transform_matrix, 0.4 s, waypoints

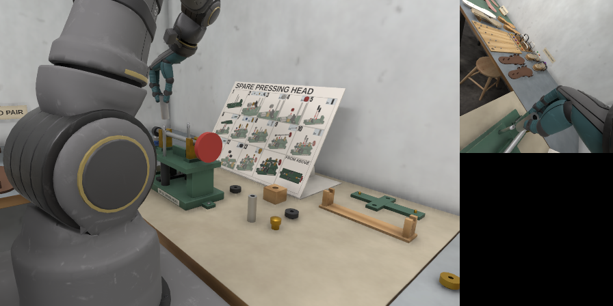R 335 362 1056, 0 0 -100, -23 97 0, 10, tips 14 27 105, 17 50 106, 3 49 105. Base. Camera -16 -294 1117, 63 73 -25, 76 -64 3
matrix: -0.972 -0.234 0.003 0.335 -0.234 0.972 0.005 0.362 -0.004 0.004 -1.000 1.056; gripper: 0.010; thumb: 0.014 0.027 0.105; index: 0.017 0.050 0.106; middle: 0.003 0.049 0.105
base: 0.000 0.000 0.000

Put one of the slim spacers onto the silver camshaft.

matrix: -0.967 -0.255 -0.001 0.335 -0.255 0.967 0.002 0.361 0.000 0.002 -1.000 1.046; gripper: 0.000; thumb: 0.013 0.038 0.102; index: 0.017 0.048 0.105; middle: 0.004 0.042 0.101
